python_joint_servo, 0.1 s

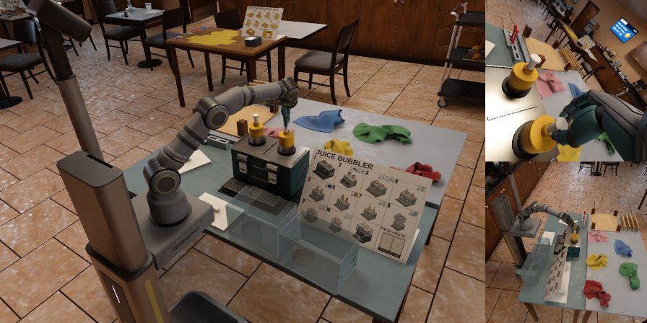R joints 27 42 9 55 24 61 -58, 618 -128 309, -2 -1 -100, 87 49 -2, 21, tips 12 21 105, 18 55 105, 4 55 106. Torso joints 574. Base. Camera -507 -818 1005, 64 53 -55, 60 -80 -7
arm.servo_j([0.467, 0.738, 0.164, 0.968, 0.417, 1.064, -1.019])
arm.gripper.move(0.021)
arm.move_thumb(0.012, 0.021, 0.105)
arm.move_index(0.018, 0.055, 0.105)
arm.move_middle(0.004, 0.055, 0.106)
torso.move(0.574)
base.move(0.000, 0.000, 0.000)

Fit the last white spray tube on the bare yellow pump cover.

arm.servo_j([0.468, 0.737, 0.164, 0.970, 0.417, 1.064, -1.020])
arm.gripper.move(0.023)
arm.move_thumb(0.012, 0.019, 0.105)
arm.move_index(0.018, 0.056, 0.105)
arm.move_middle(0.004, 0.056, 0.105)
